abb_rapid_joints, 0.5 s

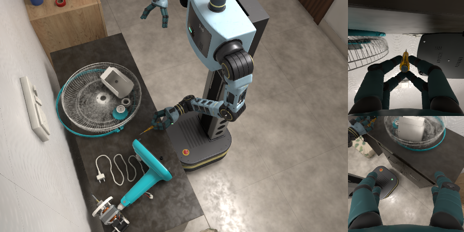R joints -54 -3 65 131 -94 93 -173, 158 -390 994, 49 42 -76, 63 -77 -1, 112, tips 19 -66 131, 19 66 131, -19 66 131, -19 -66 131. L joints -7 13 -64 67 -97 -76 39, 357 113 827, 98 17 -6, -17 98 -1, 8, tips 19 11 131, 19 -13 131, -19 -5 130, -19 5 130. Torso joints 835. Camera 596 772 2234, -22 -42 -88, -92 39 4
T_ROB_R: MoveAbsJ [-53.6,-3.4,65.0,130.8,-94.1,92.6,-172.7], vmax, fine, tool0;
T_ROB_R: g_MoveTo 111.7;
T_ROB_R: Set_thumb [18.6,-65.9,131.2];
T_ROB_R: Set_index [18.6,65.7,131.2];
T_ROB_R: Set_middle [-18.6,65.7,131.2];
T_ROB_R: Set_ring [-18.6,-65.7,131.2];
T_ROB_L: MoveAbsJ [-7.3,13.4,-63.6,66.8,-97.5,-75.9,39.4], vmax, fine, tool0;
T_ROB_L: g_MoveTo 7.6;
T_ROB_L: Set_thumb [18.8,10.6,131.1];
T_ROB_L: Set_index [18.6,-13.2,131.5];
T_ROB_L: Set_middle [-18.6,-5.4,130.1];
T_ROB_L: Set_ring [-18.6,5.2,130.3];
Set_torso [835.2];

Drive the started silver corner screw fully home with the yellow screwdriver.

T_ROB_L: MoveAbsJ [-17.8,28.6,-62.0,93.8,-94.9,-79.3,54.7], vmax, fine, tool0;
T_ROB_L: g_MoveTo 0.0;
T_ROB_L: Set_thumb [18.8,-12.7,117.9];
T_ROB_L: Set_index [19.6,22.9,107.5];
T_ROB_L: Set_middle [-18.6,24.8,107.9];
T_ROB_L: Set_ring [-18.6,-26.0,107.2];
